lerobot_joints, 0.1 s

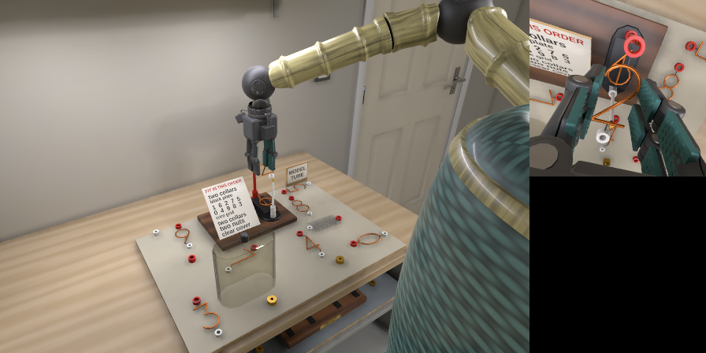R joints 116 13 63 92 -64 -70 56, 740 107 192, 0 -1 -100, 22 -98 0, 37. Torso joints 677. Base. Camera -105 397 648, 82 -29 -49, -34 -94 -2
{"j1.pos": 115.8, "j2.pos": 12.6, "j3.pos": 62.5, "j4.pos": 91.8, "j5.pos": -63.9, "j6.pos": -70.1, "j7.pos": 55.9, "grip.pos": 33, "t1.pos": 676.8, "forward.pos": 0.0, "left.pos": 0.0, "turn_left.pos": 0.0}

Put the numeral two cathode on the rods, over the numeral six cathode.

{"j1.pos": 115.4, "j2.pos": 13.1, "j3.pos": 62.2, "j4.pos": 91.7, "j5.pos": -64.3, "j6.pos": -69.4, "j7.pos": 54.8, "grip.pos": 28, "t1.pos": 676.7, "forward.pos": -0.1, "left.pos": 0.0, "turn_left.pos": 0.0}
